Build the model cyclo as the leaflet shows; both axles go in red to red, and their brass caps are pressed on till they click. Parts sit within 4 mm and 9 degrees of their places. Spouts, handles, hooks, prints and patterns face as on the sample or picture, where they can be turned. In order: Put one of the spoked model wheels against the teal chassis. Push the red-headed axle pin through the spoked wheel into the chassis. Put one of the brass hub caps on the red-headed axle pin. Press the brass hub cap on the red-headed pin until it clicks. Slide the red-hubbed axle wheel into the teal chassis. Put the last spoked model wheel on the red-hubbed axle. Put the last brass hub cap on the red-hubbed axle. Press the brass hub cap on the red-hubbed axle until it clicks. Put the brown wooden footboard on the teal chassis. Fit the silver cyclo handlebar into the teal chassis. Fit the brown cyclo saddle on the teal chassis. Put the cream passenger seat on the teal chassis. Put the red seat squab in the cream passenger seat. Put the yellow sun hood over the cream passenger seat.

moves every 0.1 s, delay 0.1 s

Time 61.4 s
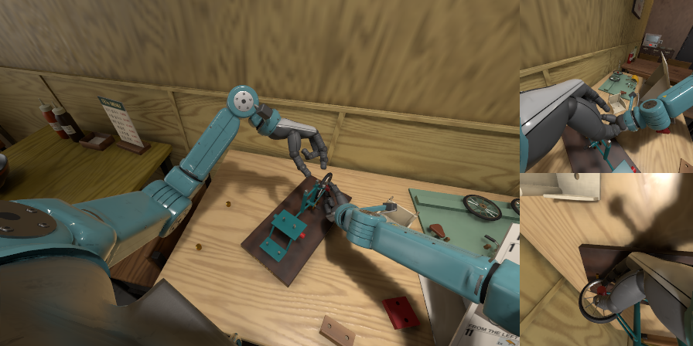C546 R556628357491501600494600498012t516527624i517566625m506544565e587567255 L534587340538568437414500448018t514476624i515429625m506456574e451592315 E534546

R501500499m500500503
R503499494m500500502
R506498488m500500502
R509497483m500500502
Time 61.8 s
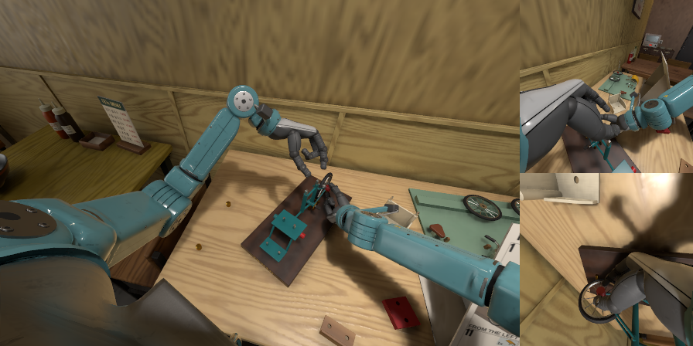C546 R557627355491502600494600498013t515527624i516567625m506543570e589567254 L534587340538568437414500448018t514476624i515429625m506456574e451592315 E534546

R510496479501500500500m500500502
R509496480m500500502
R508498484m500501502
R504499491
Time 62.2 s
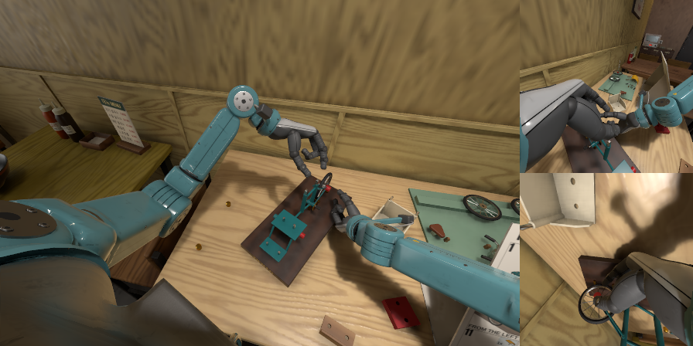C546 R560626347491501600494600499013t515527624i516567625m506543573e597567248 L534587340538568437414500448018t514476624i515429625m506456574e451592316 E534546

hold
R500500500
hold
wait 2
L496503501502499502500t501498500i500501500
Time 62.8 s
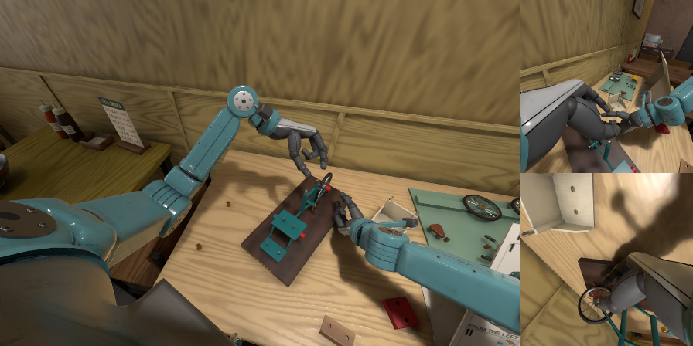C546 R561626346491501600494600499014t515527624i516567625m506544574e599567246 L534587340538568437414500448018t514476624i515429625m506456574e451592315 E534546

L491507502505499504500t501494499i501505499m500500499
L485511503509498507500t501498500i500501500m500501500
L480515503511497510500t500501500
L477518504513497512500m500500501
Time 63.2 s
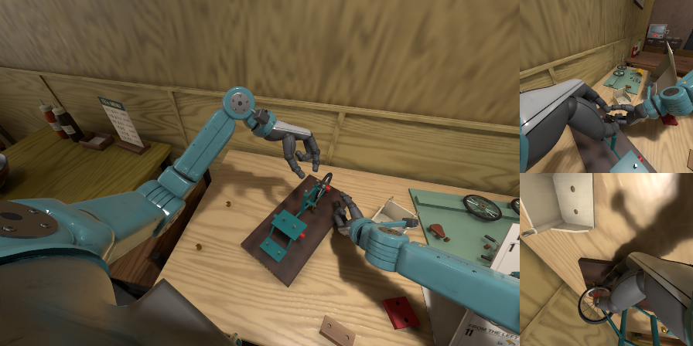C546 R561626346491501600494600499014t515527624i516567625m506544574e599567246 L530591342534576445416498446014t515473624i516432625m506457574e448592315 E534546

L476518504514497512500
L476519504514497512500
L476519505514497512500
L476519505514497512500
